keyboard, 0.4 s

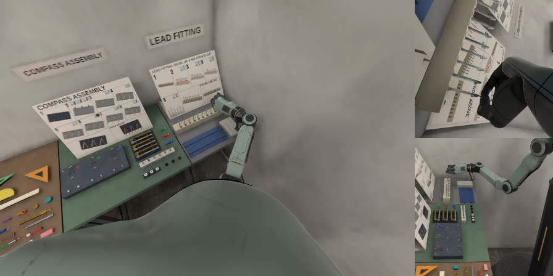R 71 614 701, -6 22 97, -97 -26 0, 0, tips 22 49 129, 25 63 130, 8 53 79, -13 50 71. Base. Head 14 56. Camera 1531, 0 83 56, 100 0 0

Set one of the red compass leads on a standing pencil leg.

> d1 s1 i3 thumb 0 -1 0 index -1 0 0 middle 0 0 1
